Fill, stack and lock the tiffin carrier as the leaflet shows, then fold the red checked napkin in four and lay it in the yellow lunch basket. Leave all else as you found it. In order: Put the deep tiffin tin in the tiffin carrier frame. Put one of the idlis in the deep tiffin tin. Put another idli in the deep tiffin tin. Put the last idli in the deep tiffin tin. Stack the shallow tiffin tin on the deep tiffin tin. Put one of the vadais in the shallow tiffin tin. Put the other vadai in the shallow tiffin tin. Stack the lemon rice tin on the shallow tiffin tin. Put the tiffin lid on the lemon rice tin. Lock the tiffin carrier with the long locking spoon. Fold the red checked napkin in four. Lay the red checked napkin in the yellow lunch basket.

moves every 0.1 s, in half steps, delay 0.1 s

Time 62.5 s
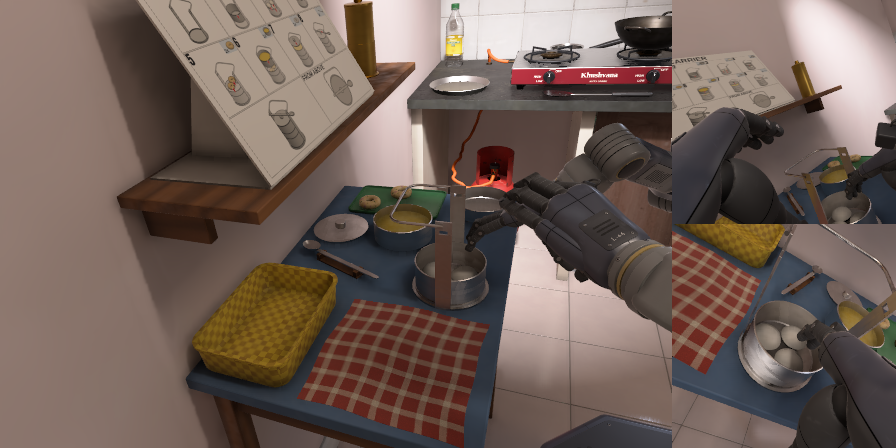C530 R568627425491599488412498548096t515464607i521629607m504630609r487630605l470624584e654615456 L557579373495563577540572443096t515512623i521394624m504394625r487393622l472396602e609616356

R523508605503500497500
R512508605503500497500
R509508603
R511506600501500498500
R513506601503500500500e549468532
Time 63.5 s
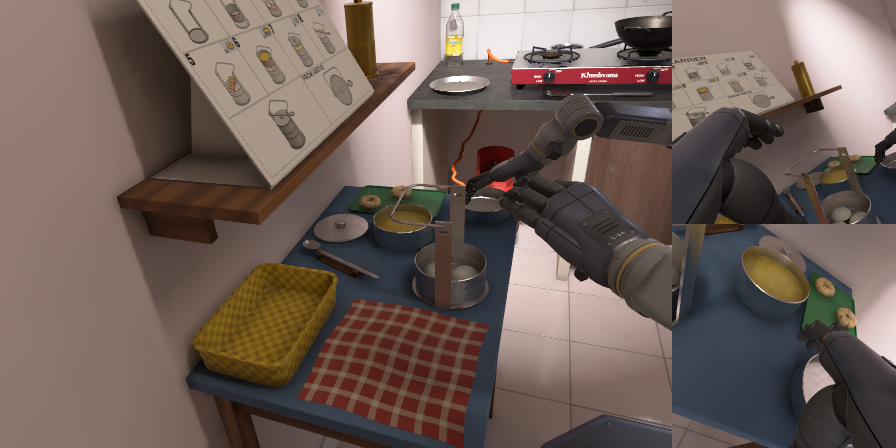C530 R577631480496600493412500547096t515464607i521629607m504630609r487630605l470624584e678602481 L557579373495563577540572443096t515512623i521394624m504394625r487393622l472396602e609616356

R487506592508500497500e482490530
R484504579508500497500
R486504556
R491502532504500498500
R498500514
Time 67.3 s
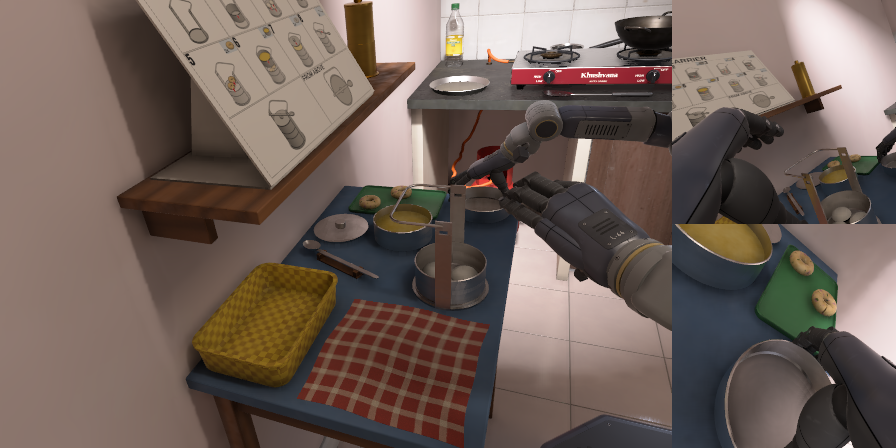C530 R573641505500600500411500545096t516470612i521620615m504620616r487616616l473610598e674600486 L557579373495563577540572443096t515512623i521394624m504394625r487393622l472396602e609615356

Ri500496503m500497502r501498501
Ri500495503m500496502
Rt498503502i500493504m500495502
Rt498504502i500492504r501496502
hold
Rt498505502i500492504m500494502r500495502
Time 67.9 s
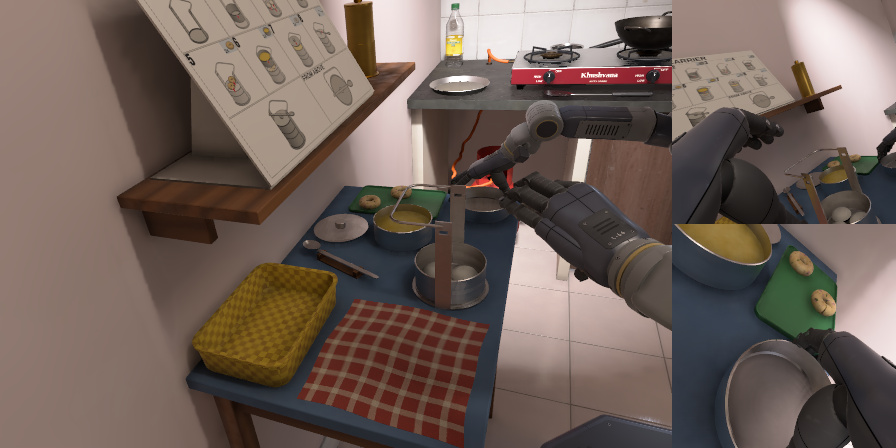C530 R573641505500600500411500545096t516476616i522620616m504619618r487616617l472610598e674600486 L557579373495564577540572443096t515512623i521394624m504394625r487393622l472396602e609615356

R501496498t498506502i499491504r500494502
R501488498
R501480498t497507502i499490504m501493502r501494502
R501478498
R501482498t496508503i500489505m501492502r501493503
R501490498
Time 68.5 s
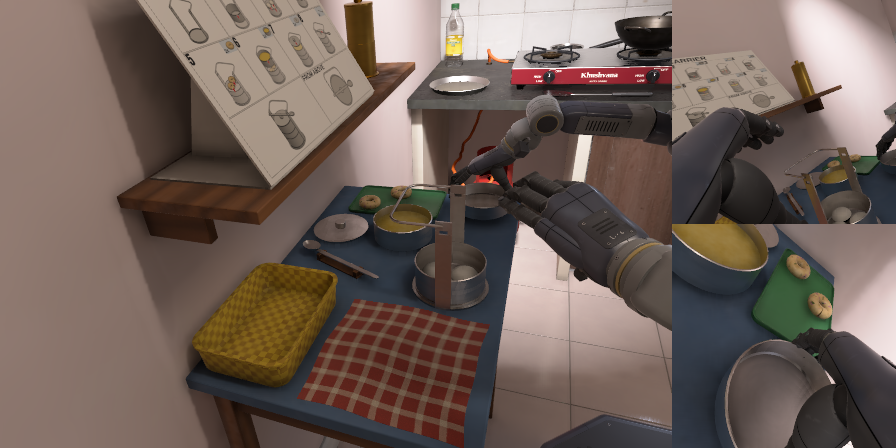C530 R573638505500600500411500545096t516477617i521619616m504619618r487616617l472610598e674600487 L557579373495564577540572443096t515512623i521394624m504394625r487393622l472396602e609615356

Rt496509503i500487505r501492503
hold
Rt497511504i499487505m500491502r501491503
R501496493
R501492480t497513505i499486506m500490503r501490503
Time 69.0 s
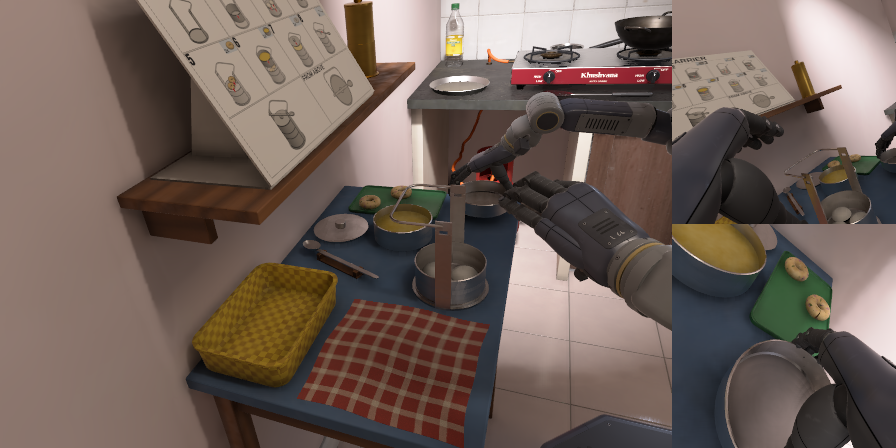C530 R573637505500600500411500545096t515477617i522619616m504619618r487616617l472610598e674599488 L557579373495564577540572443096t515512623i521394624m504394625r487393622l472396602e609615356

R501488456
R503482429t497515505i499486505
R503474410500502500500t497517505i499486505e491516479
R503472399e483518480
R502472393t496518506i499484506m501489503r502491503e474522478
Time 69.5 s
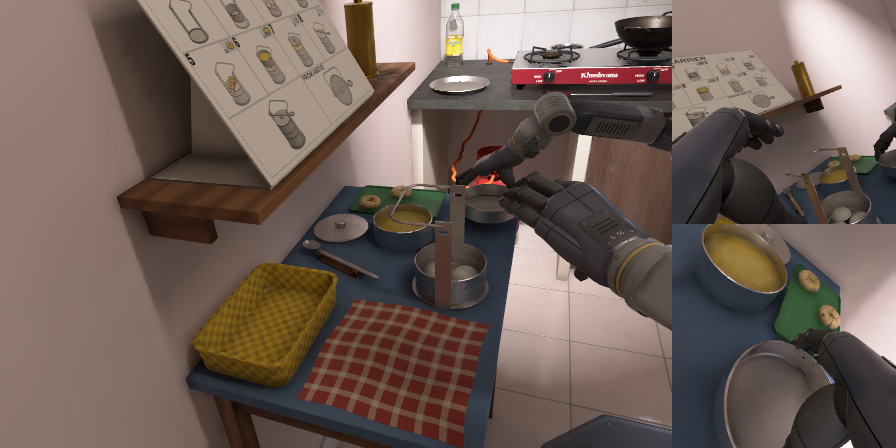C530 R573633491500600500411500546096t515476617i522618617m504618619r487615617l471610598e673602483 L557579373495564577540572443096t515512623i521394624m504394625r487393622l472396602e609615356

R502472393500500500500e467524474
R504472395t496519506i499483506r502490503e460526470
R504472395e455534451
R504472395500500500500e456538417
R499474394e456536401
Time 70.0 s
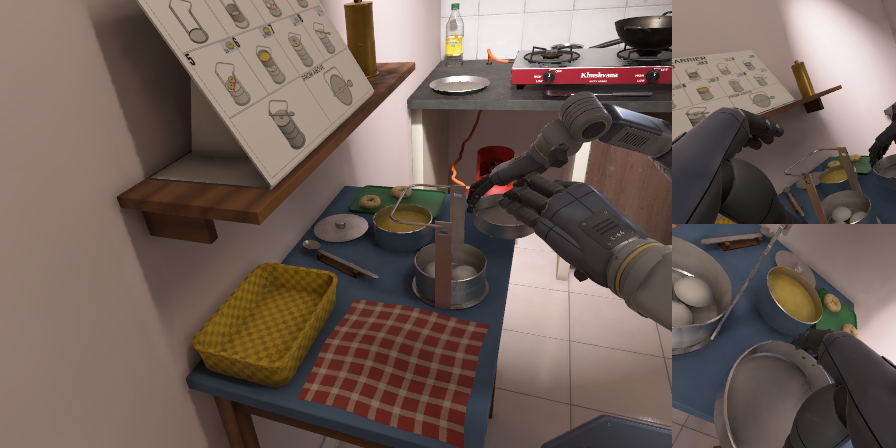C530 R574625462499600500411499547096t515476617i522618617m504618619r487614617l471610598e663609475 L557579373495564577540572443096t515512623i521394624m504394625r487393622l472396602e609615356

R492478393e453526401
R488486392e454518407
R477490398t497519506r501489504e454510410
R461494408499500502500e455502408
R442498442e457494418
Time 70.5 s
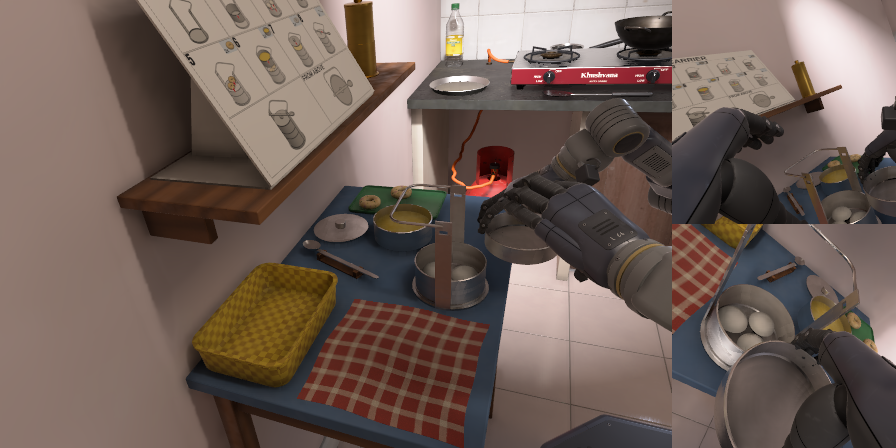C530 R571620433499600500411499546096t515476617i522618617m504618619r487614617l471610598e651616449 L556579373495564577540572443096t515512623i521394624m504394625r487393622l472396602e609615356

R428506485t497518506i498484506r502488504
R430508519
R454506526499502502500
R476504519
hold
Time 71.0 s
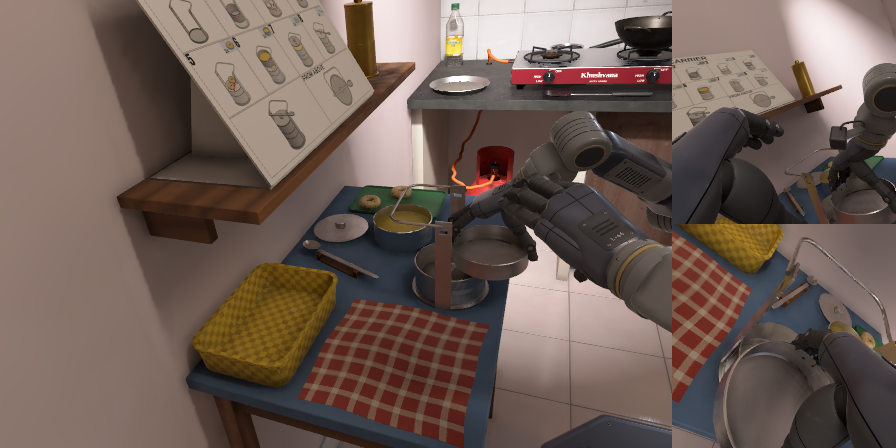C530 R554621428499600500412499547096t516476617i522617617m504617619r487614618l471610598e641614433 L556579373495563577540572443096t515512623i521394624m504394625r487393622l472396602e609615356

Rt495517505r502487504
hold
hold
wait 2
R503500503
hold
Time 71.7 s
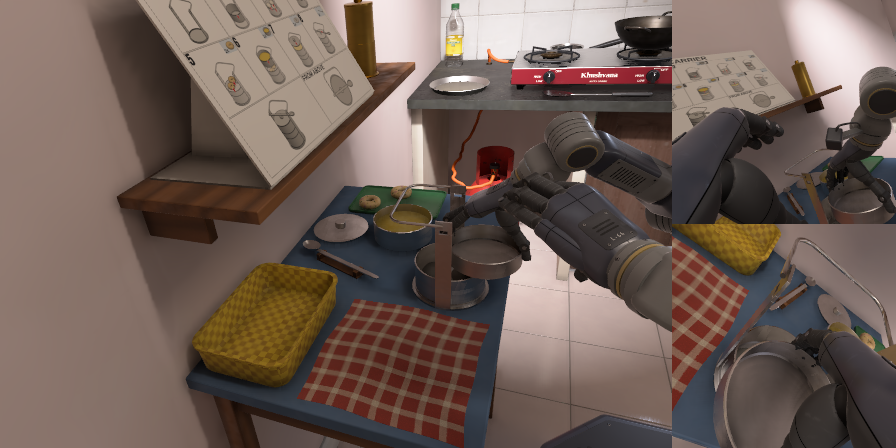C530 R553622429498600500412499548096t516476617i522618617m504617619r487614618l471610598e641613433 L556579373495563577540572443096t515512623i521394624m504394625r487393622l472396602e609615356

hold
hold
R492500506
R481502513
R467504517501500498500t494516505m501489502r502486504
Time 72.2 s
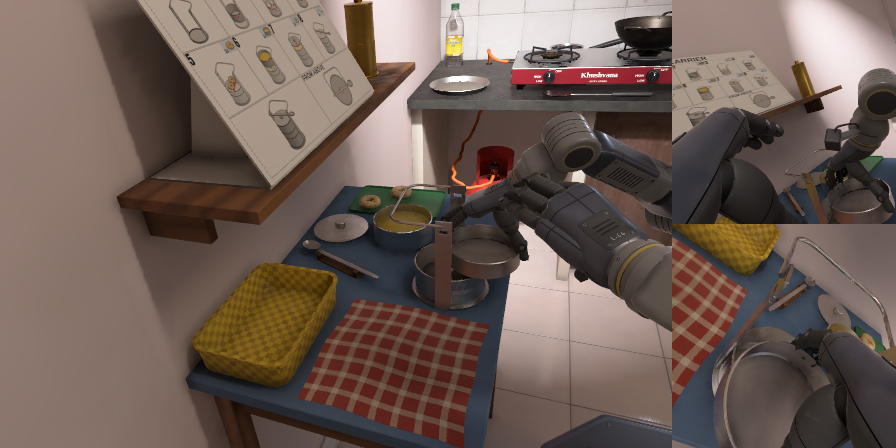C530 R551622430499600500412499548096t516476617i522618617m504617619r487614618l471610598e640613433 L557579373495563577540572443096t515512623i521394624m504394625r487393622l472396602e609615356

R457504519501498496500
R456502520498498496500
R459502520498500496500
R473506513
R488510505
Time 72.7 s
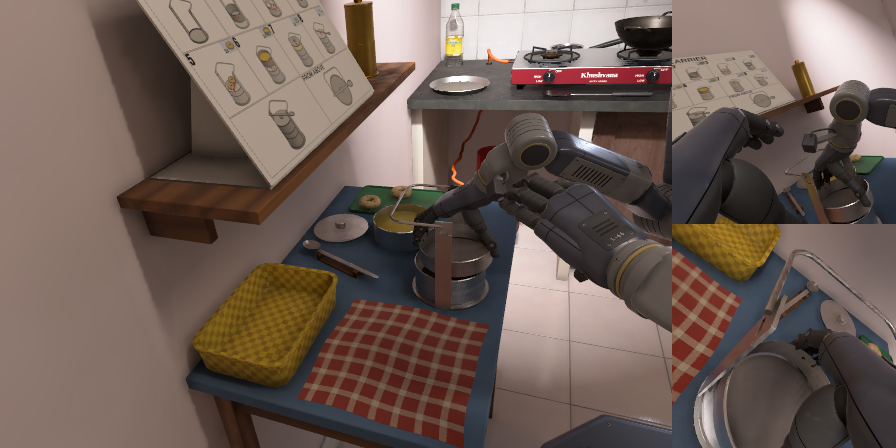C530 R540624435503600499412503547096t516476617i522618617m504617619r487614618l471610598e631610427 L556579373495563577540572443096t515512623i521394624m504394625r487393622l472396602e609615356

R497508503
R499504504500500503500
R502504501500500506500t493517505r503485505
R503504500502500507500
hold
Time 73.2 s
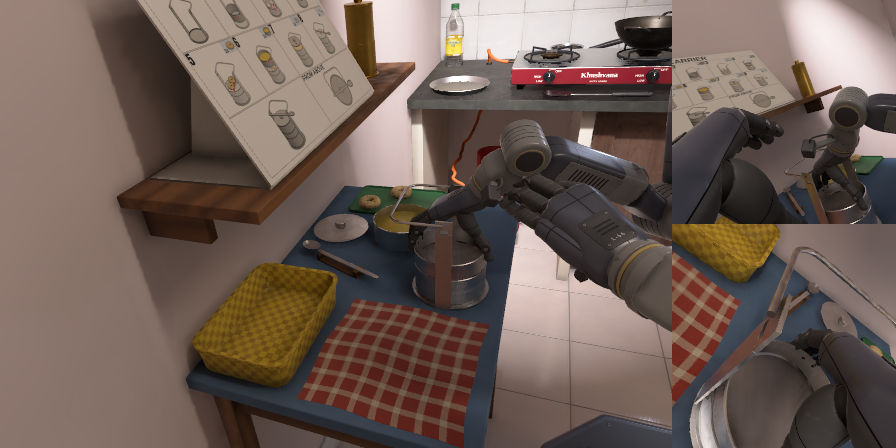C530 R539626435500600500412500547096t516476617i522618617m504617619r487614618l471610598e631610427 L556579373495563577540572443096t515512623i521394624m504394625r487393622l472396602e609615356

R503500500r502488503
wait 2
Rt497514505i499488504m500491502r502490503
Rt499504502i500496502m500497501r501497501
Rt499499500i500501500m500501500r500501500l500501499
Rt499498499i500502499m500502499r500502499l500502498
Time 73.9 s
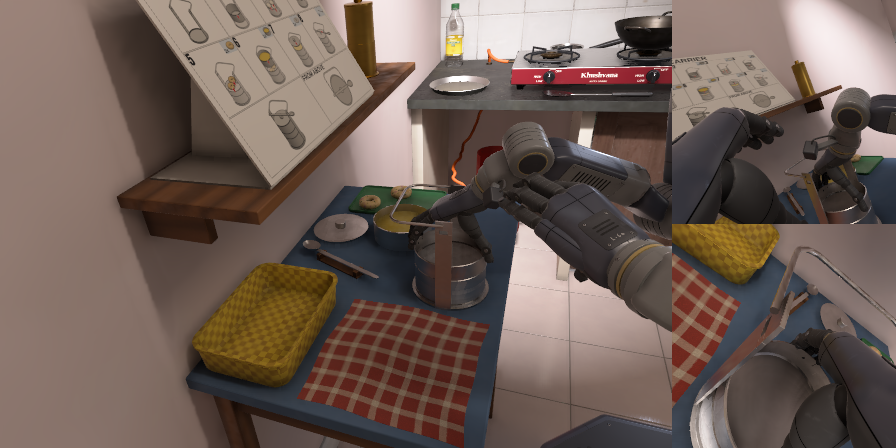C530 R539626435499600500412499547096t516476617i522618617m504618619r487615618l471610598e632611428 L556579373495563577540572443096t515512623i521394624m504394625r487393622l472396602e609615356

Rt500497498i500502498m500503497r500503498l500504497
Rt503496497i500503497m500504496r500503497
Rt502495495i499506495m500505495r500510491l499512489
Rt498496495i499503497r500508493l499509491
Rt497499498i499501499m500502499l499505495
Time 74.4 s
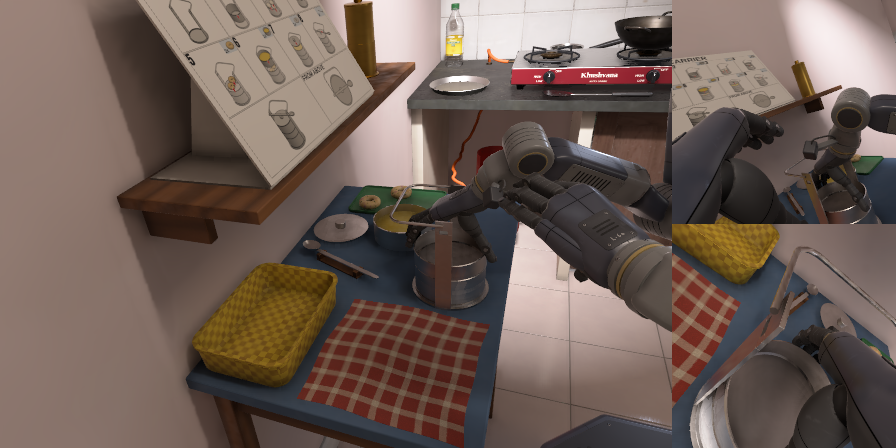C530 R539626435499600500412499547096t518470613i522624613m504623614r487621613l471616594e632611428 L556579373495563577540572443096t515512623i521394624m504394625r487393622l472396602e609615356

Rl500502498
R503498500t500501501l500501499
R504492501r500499500
R504482501
R506470500
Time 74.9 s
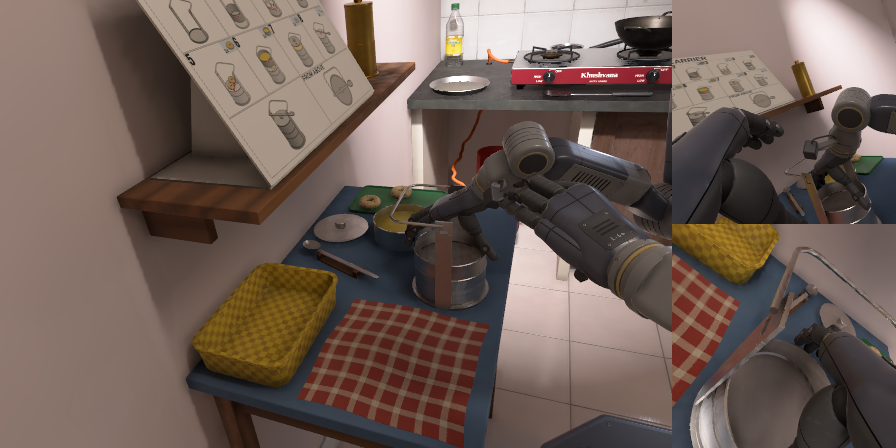C530 R539626435499600500412499547096t515469611i521625612m504625613r487626609l471621588e632611428 L556579373495563577540572443096t515512623i521394624m504394625r487393622l472396602e609615356

R507464498e487490481
R506468500
R504478498
R503488500
hold
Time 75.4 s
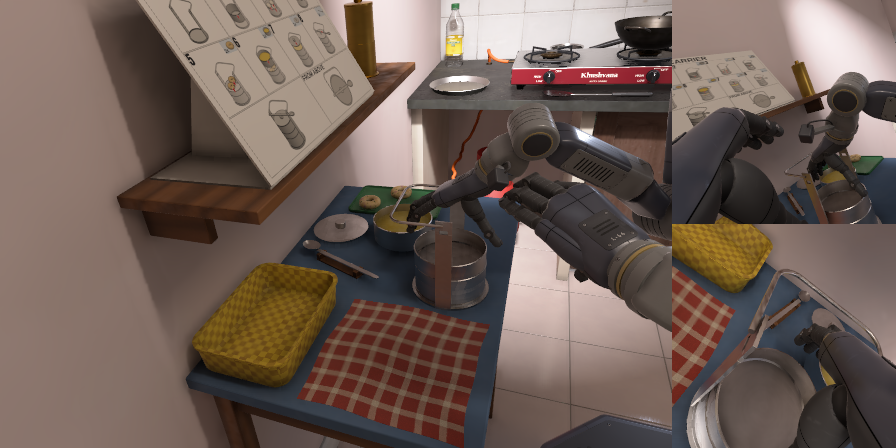C530 R540618435499600500412499547096t515469611i521625612m504625613r487625609l471621588e629609425 L556579373495563577540572443096t515512623i521394624m504394625r487393622l472396602e609615356

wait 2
Rt500500501i500499501m500498500
Rt500504504i498495505m500485504r500491504l500498502
Rt502510507i496488509m500444497r500456507l501482513
Rt502515509i495484510m501429476r502424483l505441513
Rt502514507i496486507m502443462r503431459l508424485
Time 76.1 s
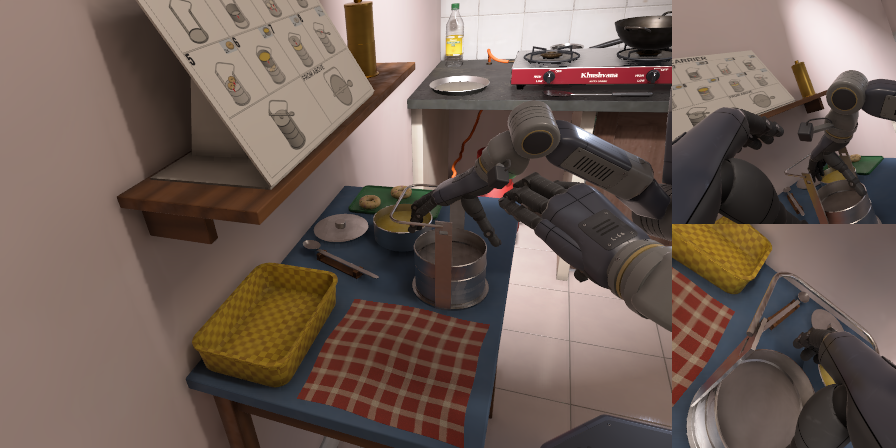C530 R540618435499600500412499547096t515473615i519620617m504602617r487609615l471616593e629609425 L556579373495563577540572443096t515512623i521394624m504394625r487393622l472396602e609615356

Rt501509505r506464454l508443457
Rt498505502m501493486l507477462
Rm501498493r500499493l501498480
Rm500498494r500500498
Rr500500498
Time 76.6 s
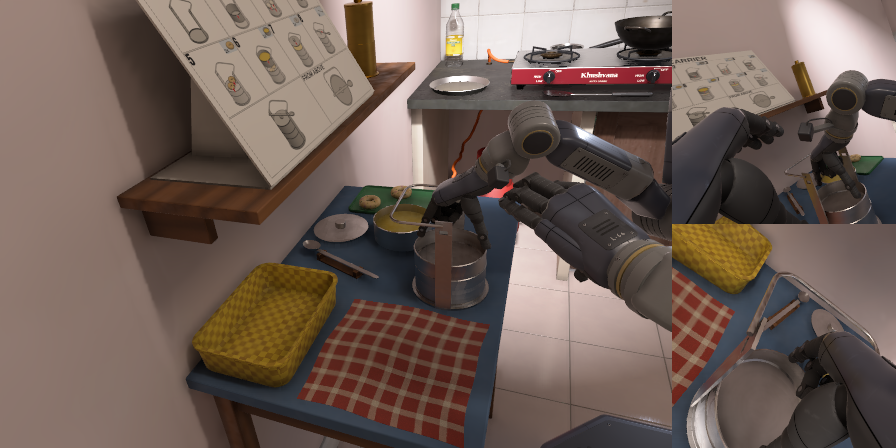C530 R540618435499600500412499547073t515487623i515606623m506545578r490540568l479539563e629609425 L556579373495563577540572443096t515512623i521394624m504394625r487393622l472396602e609615356

hold
hold
hold
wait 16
R513496498503500500500t500508501i500486502
R526494494507498498500t500511501i500482502
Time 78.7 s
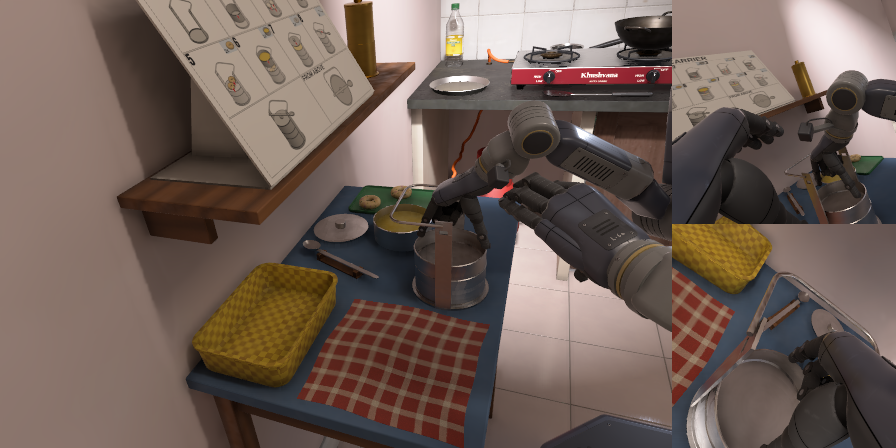C530 R540618435499600500412499547071t515488623i515605624m506543574r490540567l478539560e629609425 L556579373495563577540572443096t515512623i521394624m504394625r487393622l472396602e609615356

R550494485512494495500t500513501
R571492479517492493500t500507500i500496500
R586492498521490491500t500505500i500499500
R593496525521490491500t500504500i500496500r500500499
R577502558518492492500t500512501i500487500m501500498r500500497l501500498
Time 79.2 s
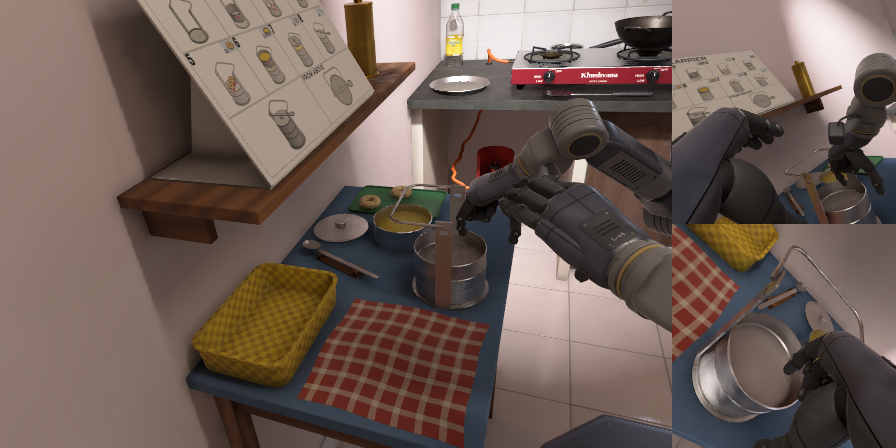C530 R557616434504599515409497541048t515503624i515589625m506543574r490540567l478539560e638612430 L557579373495563577540572443096t515512623i521394624m504394625r487393622l472396602e609615356

R554508584514494493500t500505500i500496500m501500500r500500499l501500500
R534512598511496494500t500499500i500505500r500500501
R517512599510496495500l500500501
R496514597508498497500
R479516595507498498500
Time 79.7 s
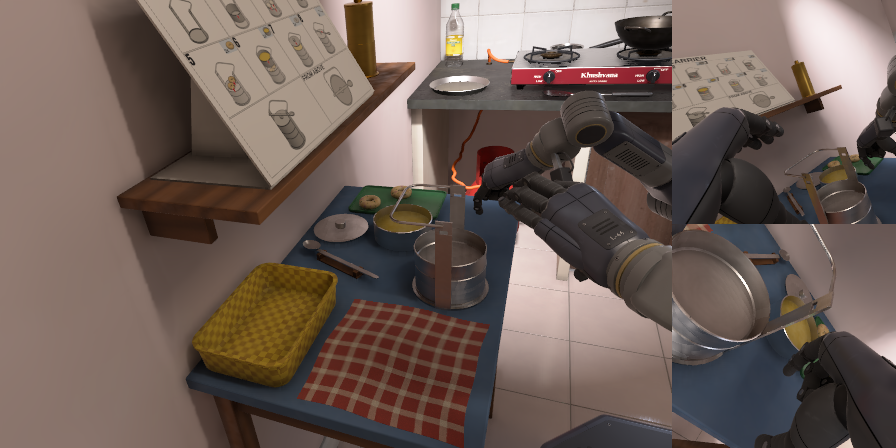C530 R568618458508596527407498536044t515506625i515588626m507543574r490540566l479539560e649615446 L556579373495563577540572443096t515512623i521394624m504394625r487393622l472396602e609615356

R464518591506498500500
R454516584506498500500
R449516583504498498500e441492455
R451516584506498500500e433488458
R454516584506498500500
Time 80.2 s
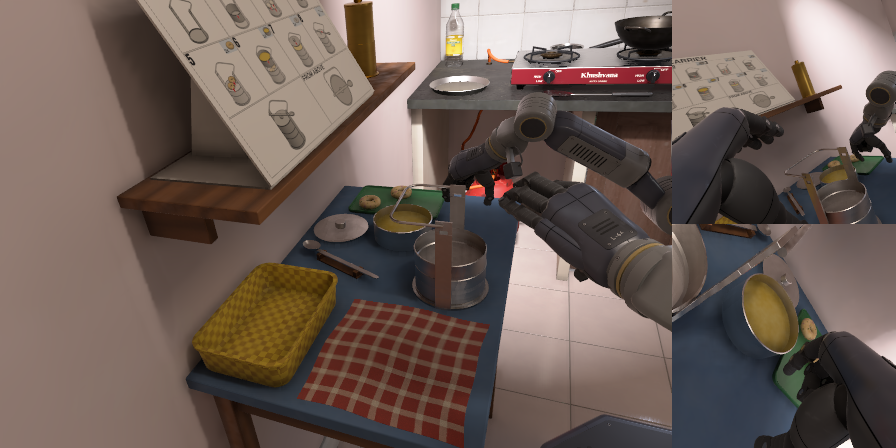C530 R556623482510595531406499534045t515506625i515588626m507543574r490540566l479539560e641615439 L556579373495564577540572443096t515512623i521394624m504394625r487393622l472396602e609615356

R454516584506498500500
R454516584506498500500
R452516586506496500500
R452516586506496500500
R451516584506498500500
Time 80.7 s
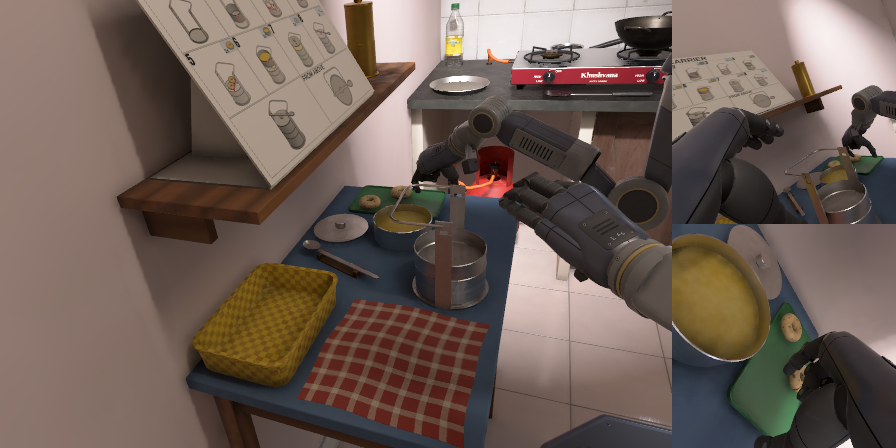C530 R543628506511593535405499532045t515506625i515588626m507543574r490540566l479539560e621609436 L556579373495563577540572443096t515512623i521394624m504394625r487393622l472396602e609615356

R452516583506498500500
R452514583507498501500
R456512578507498501500
R461510567e450466539
R472508547503498500500
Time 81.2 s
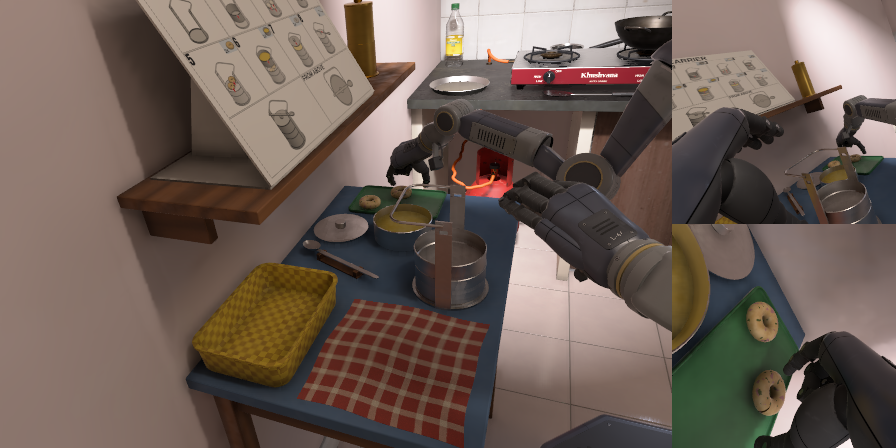C530 R531633529512591539405499531045t515506625i515588626m507543574r490540566l479539560e603601446 L556579373495563577540572443096t515512623i521394624m504394625r487393622l472396602e609615356

R482504527503498500500
R491498511
hold
R501498498
hold
hold
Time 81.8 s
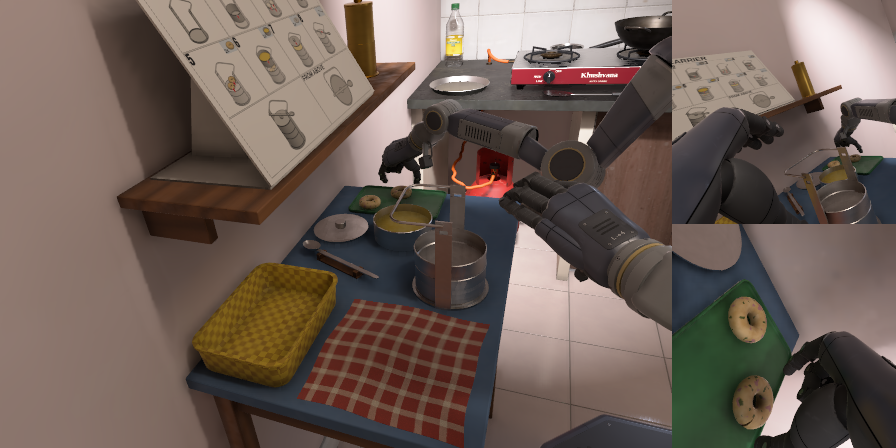C530 R528634534511591541405499530045t515506625i515588626m507543574r490540566l479539560e598597451 L557579373495563577540572443096t515512623i521394624m504394625r487393622l472396602e609616356

hold
hold
R500500497
hold
R501498498
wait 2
R503506500
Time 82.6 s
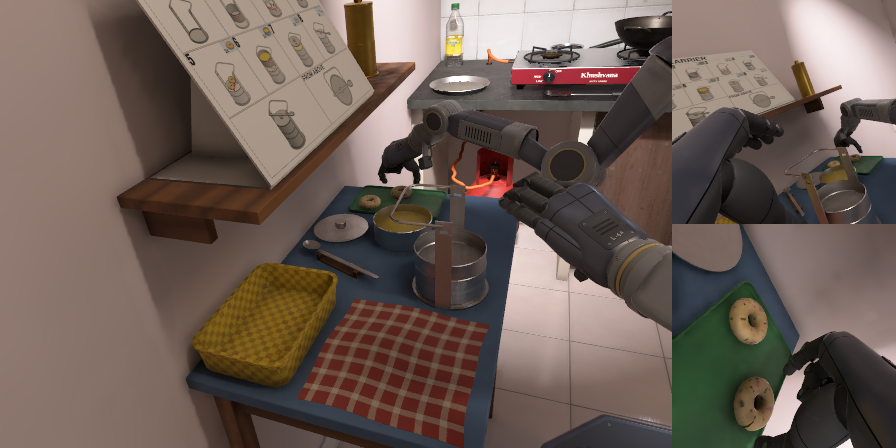C530 R527634534511591541405499530045t515506625i515588626m507543574r490540566l479539560e598597451 L557579373495563577540572443096t515512623i521394624m504394625r487393622l472396602e609616356

R503514500
R503526500502500501500
R503532500
R503528500
R503516500
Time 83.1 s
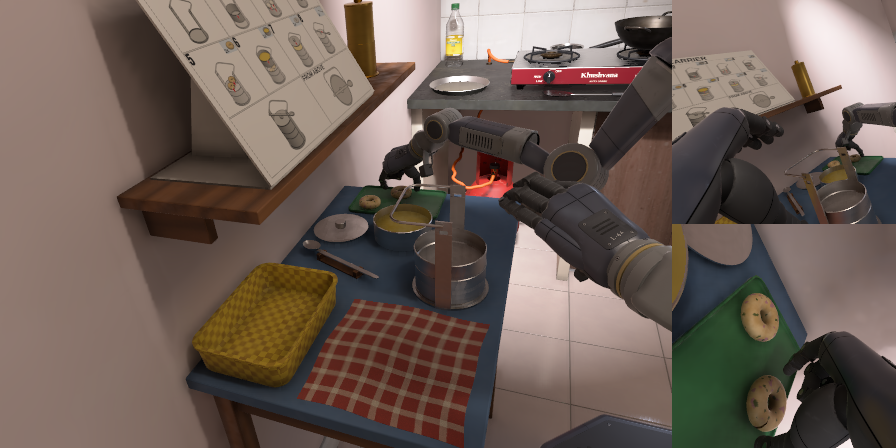C530 R528639534511590541405498530045t515506625i515588626m507543574r490540566l479539560e600599451 L557579373495563577540572443096t515512623i521394624m504394625r487393622l472396602e609616356

R503508500
hold
hold
hold
Rt500507500i500493500
Rt500511500i500489500
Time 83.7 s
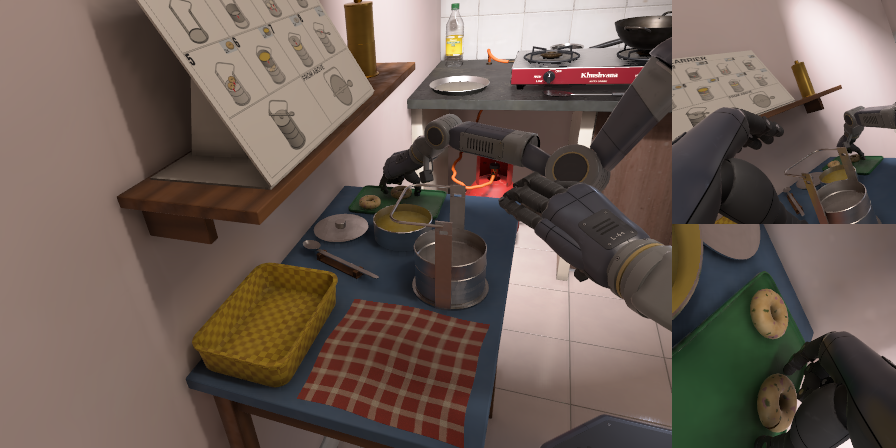C530 R528642534511590541405498530045t515506625i515588626m507543574r490540566l479539560e600599451 L557579373495563577540572443096t515512623i521394624m504394625r487393622l472396602e609616356

Ri500489500
Rt500509500i500489500
Rt500501500i500497500r500500499
Rt500502499i501497499m500500497r500500497l500500498
hold
Rt500506499i500495499m500500497r500500497l501500497
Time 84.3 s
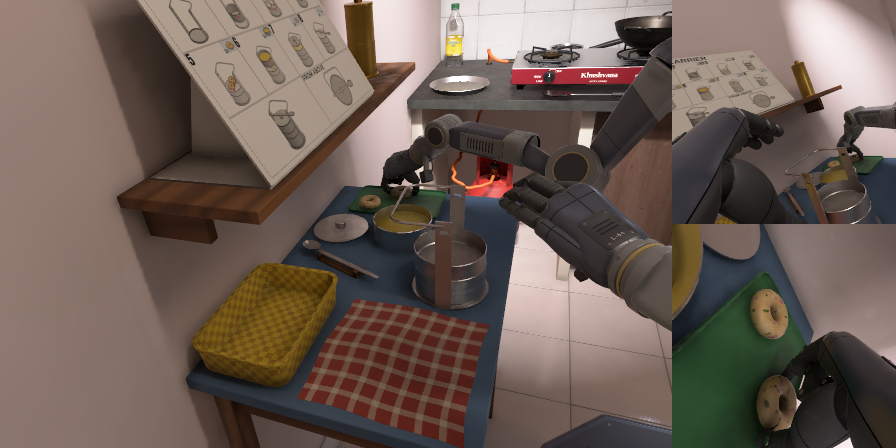C530 R528642534511590541405498530034t515512625i515579626m507543573r490540565l479539559e600599451 L557579373495563577540572443096t515512623i521394624m504394625r487393622l472396602e609616356

Ri500495500m500500497r500500497
hold
Rm500500498r500501498l500501498
R500492500
R499478502
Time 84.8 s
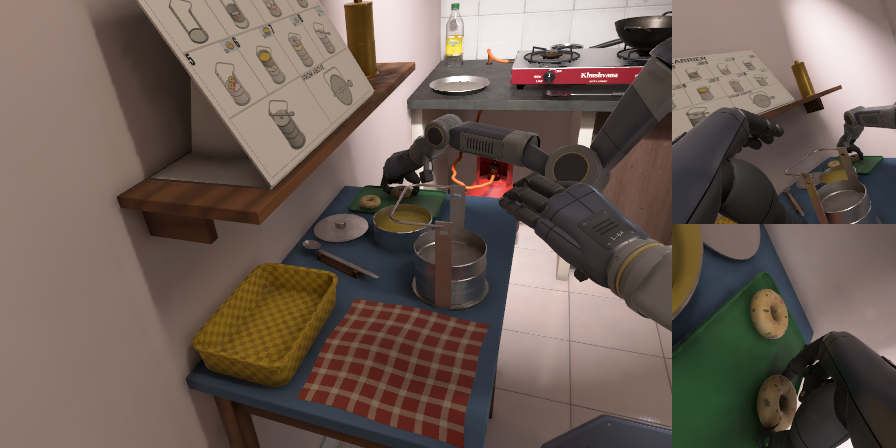C530 R528642534511590541405498530034t515513624i515579625m507543569r490540561l479539556e600599451 L557579373495563577540572443096t515512623i521394624m504394625r487393622l472396602e609616356

R505464494
R515456476
R528462453
R542476430e542528452
R549484416e559532448
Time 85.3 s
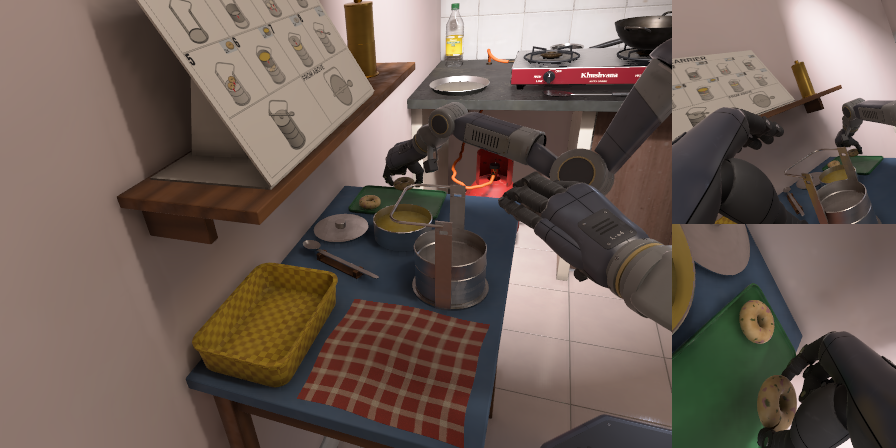C530 R530633529511590541405498530034t515513624i515579625m507543568r490541560l479540555e603601447 L556579373495564577540572443096t515512623i521394624m504394625r487393622l472396602e609616356

R553482411
R553480411
R552480413
R552480413498500499500
R552482413
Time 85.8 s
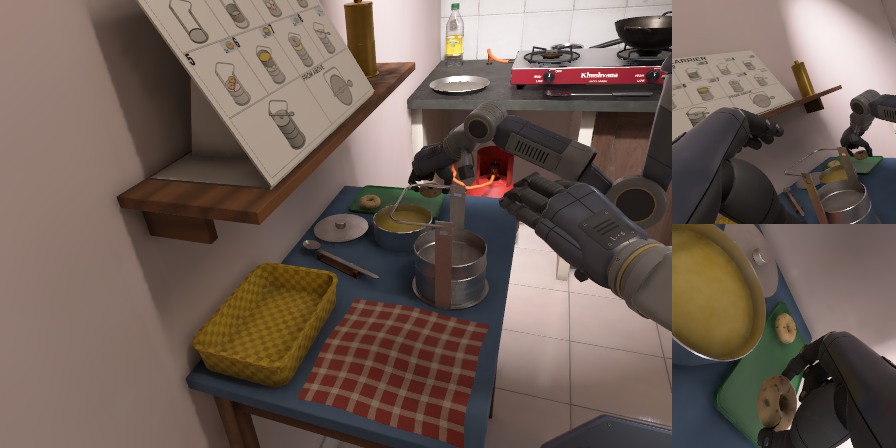C530 R544628505510590542405497530033t515513624i515579625m507543568r490541560l479540555e622610437 L557579373495563577540572443096t515512623i521394624m504394625r487393622l472396602e609615356

R550480411
R552480410
R553480411
R555480412
R553480411
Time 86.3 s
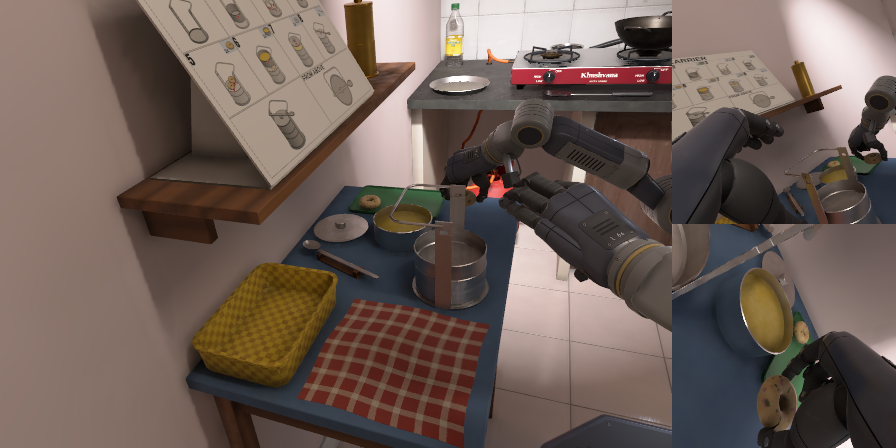C530 R557623481510590542404497529033t515513624i515579625m507543568r490541560l479540555e643615441 L557579373495563577540572443096t515512623i521394624m504394625r487393622l472396602e609615356

R550480408
R536482404
R514484398
R490486396e463496445
R468490396498500499500e455490424
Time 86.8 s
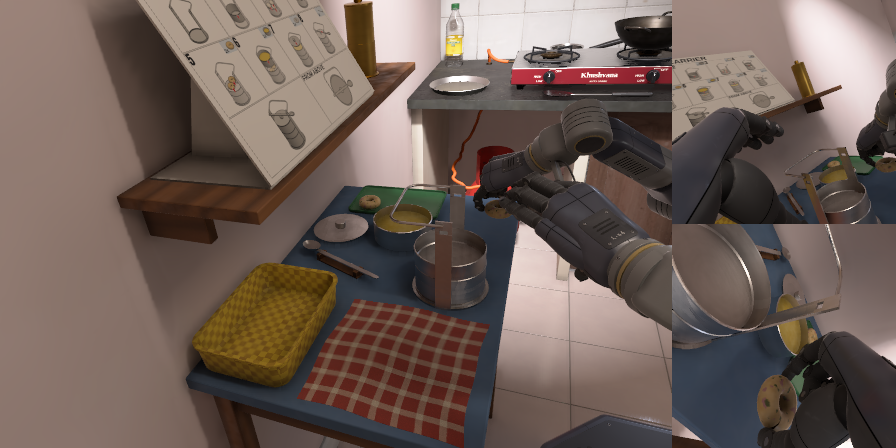C530 R568618455510590541404497529033t515513624i515579625m507543568r490541560l479540555e648615445 L557579373495564577540572443096t515512623i521394624m504394625r487393622l472396602e609615356

R450492414
R428494448
R417498489
R418502524
R435502536
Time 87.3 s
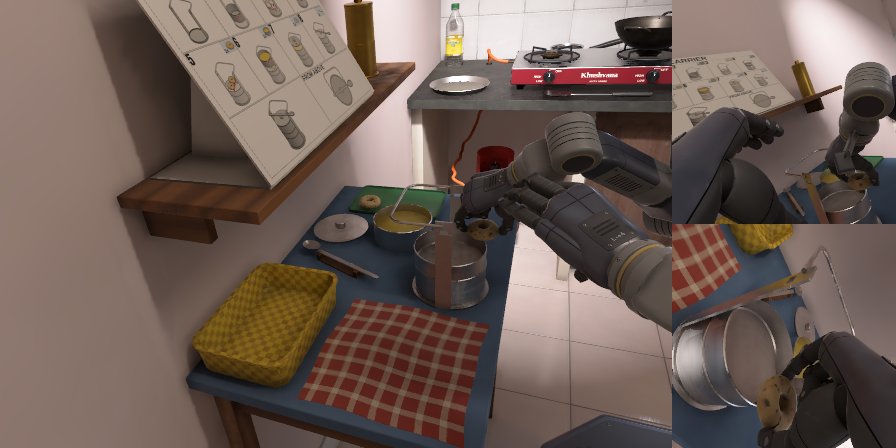C530 R552616438511590541405499530033t515513624i515579625m507543568r490541560l479540555e634611426 L556579373495563577540572443096t515512623i521394624m504394625r487393622l472396602e609615356

R460502528
R480502517
R493500508
hold
hold
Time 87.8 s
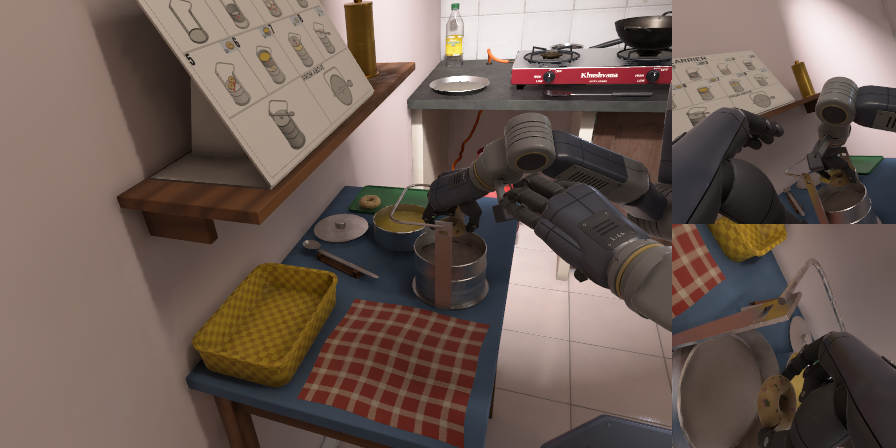C530 R541616443511591541404499530033t515513624i515579625m507543568r490541560l479540555e627608424 L556579373495563577540572443096t515512623i521394624m504394625r487393622l472396602e609615356

hold
hold
R503498503
R505498504
hold
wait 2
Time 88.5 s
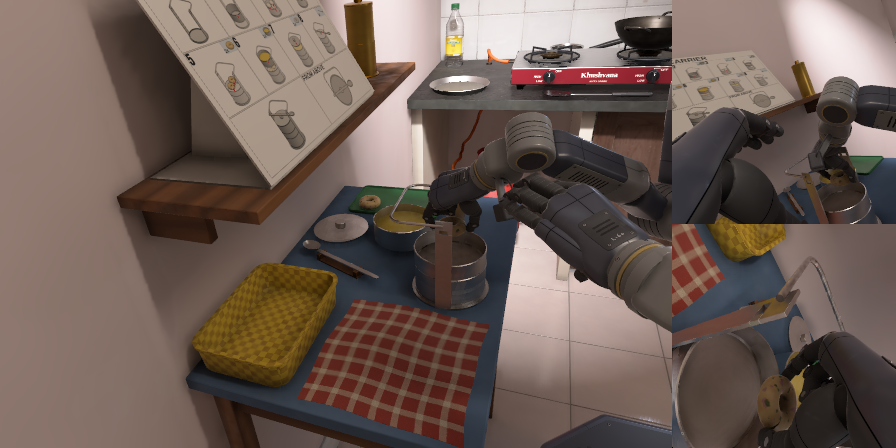C530 R541616444511591541404498529033t515513624i515579625m507543568r490541560l479540555e627608424 L556579373495563577540572443096t515512623i521394624m504394625r487393622l472396602e609615356

R503510500
R503524500
R503536500
R503542500
R503536500
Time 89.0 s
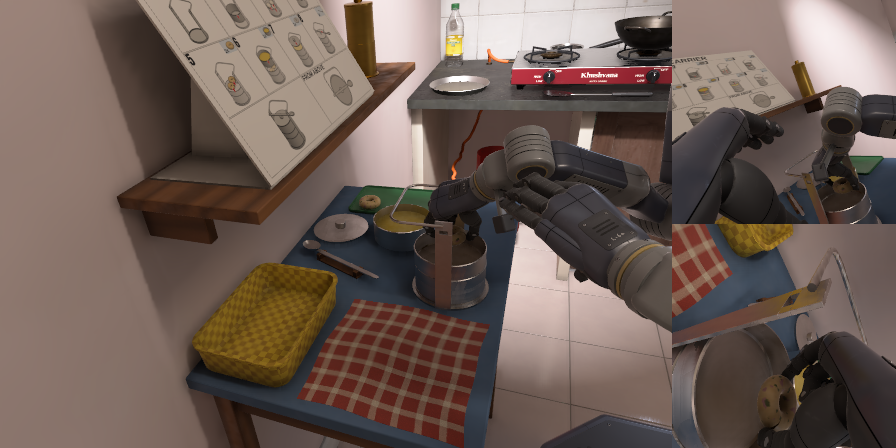C530 R541622444511591541404498530033t515513624i515579625m507543568r490541560l479540555e629609426 L556579373495563577540572443096t515512623i521394624m504394625r487393622l472396602e609615356

R503524500
R502510501
R502502501
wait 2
Rt500503500i500497500
Rt500501500i500499500
Rt500498500i500501500
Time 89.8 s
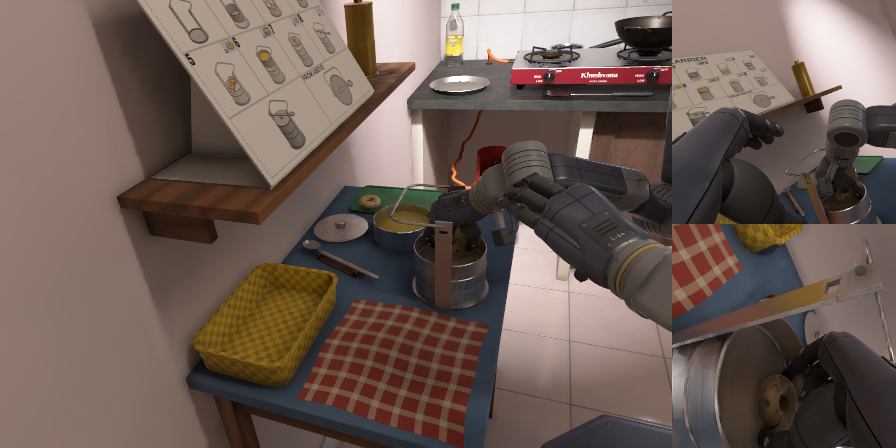C530 R541627444511591541404498529034t515513624i515579626m507543568r490541560l479540555e631611428 L556579373495563577540572443096t515512623i521394624m504394625r487393622l472396602e609615356

Rt500497500i500503500
Rt500496500i500504500
Ri500504500
Rt500499500m500500503r500500502l500500502
Rm500500504l500499504
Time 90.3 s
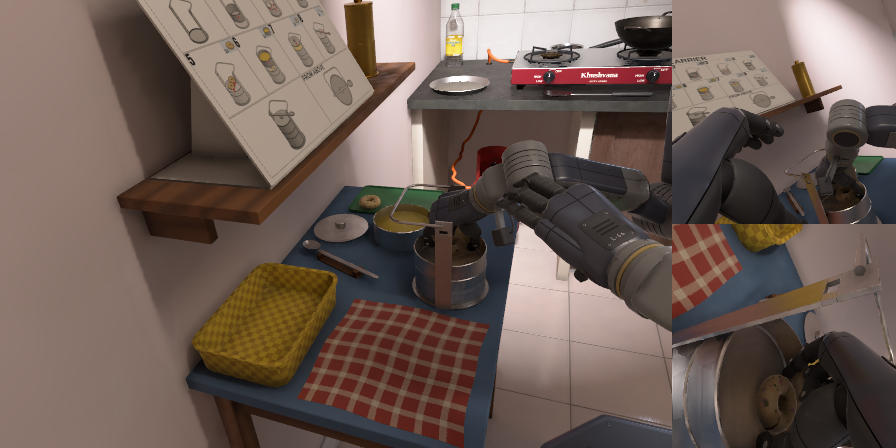C530 R541627444511591541404498529040t515509624i515584626m507543568r490541561l479540555e631611428 L556579373495563577540572443096t515512623i521394624m504394625r487393622l472396602e609615356

Rm499500505
Rr500500502
Rl500500501
Rr499500502l500500501
Rr499500502
R502492501r500500502
R499478502
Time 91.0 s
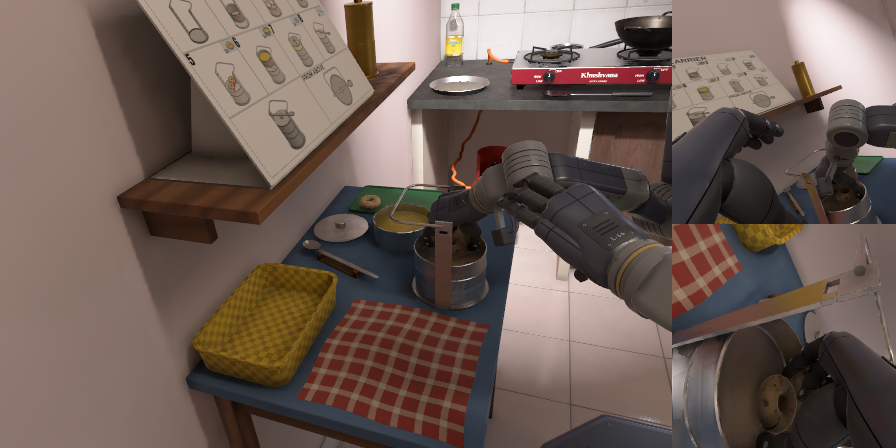C530 R541627444511591541404498529040t515509624i515585626m506543574r490541565l478539559e631611428 L556579373495563577540572443096t515512623i521394624m504394625r487393622l472396602e609615356

R504458498
R517440493e490490478
R542444478
R574468458
R593484459499502502500
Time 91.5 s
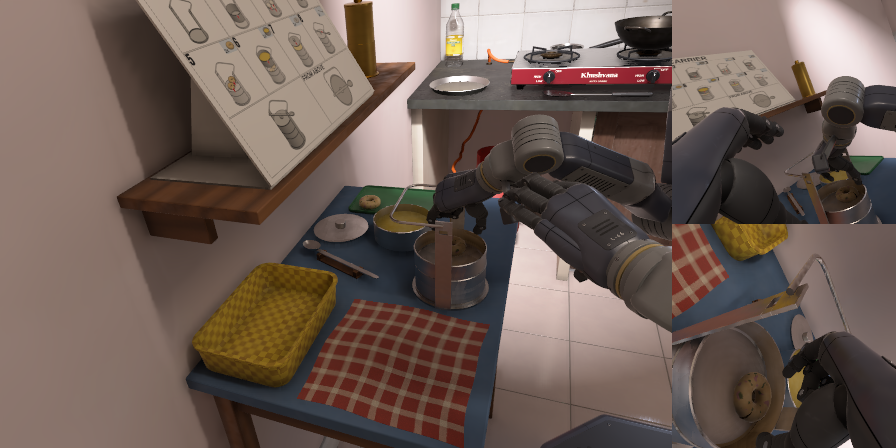C530 R545616441511591541404498529040t515509624i515585626m506543574r490541566l478539559e630609425 L556579373495563577540572443096t515512623i521394624m504394625r487393622l472396602e609615356

R598486479495506503500
R582490518490508505500
R553496567488512505500
R531502601485516508500
R522502612484516510500
